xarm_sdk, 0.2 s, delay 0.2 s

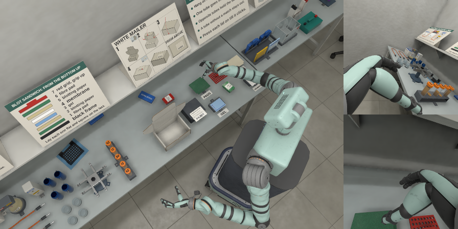R 577 -296 950, 39 31 -87, 63 -78 0, 73, tips 13 -4 104, 18 82 105, 3 82 106. L 338 492 1001, 92 -25 -29, -28 -96 -4, 81, tips 13 10 103, 18 -89 104, 3 -90 105. Base. Camera 170 631 2524, 24 -32 -92, -85 -53 -4
right.set_servo_cartesian([576.6, -296.0, 949.7, -179.9, -30.0, 38.8])
right.set_gripper_position(772)
right.move_thumb(12.6, -3.5, 104.4)
right.move_index(17.8, 82.4, 105.0)
right.move_middle(3.4, 82.1, 105.5)
left.set_servo_cartesian([338.1, 492.0, 1001.2, -172.6, -73.0, -23.1])
left.set_gripper_position(850)
left.move_thumb(12.7, 10.3, 103.3)
left.move_index(17.8, -89.0, 104.3)
left.move_middle(3.4, -89.5, 105.3)
base.move(0.0, 0.0, 0.0)

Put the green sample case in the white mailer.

right.set_servo_cartesian([576.2, -298.1, 949.2, -179.8, -30.1, 38.8])
right.set_gripper_position(770)
right.move_thumb(12.6, -3.8, 104.4)
right.move_index(17.7, 82.5, 105.0)
right.move_middle(3.5, 82.3, 105.5)
left.set_servo_cartesian([337.7, 489.6, 1002.5, -172.5, -73.0, -23.3])
left.move_middle(3.4, -89.4, 105.3)
base.move(1.7, 10.1, -1.2)
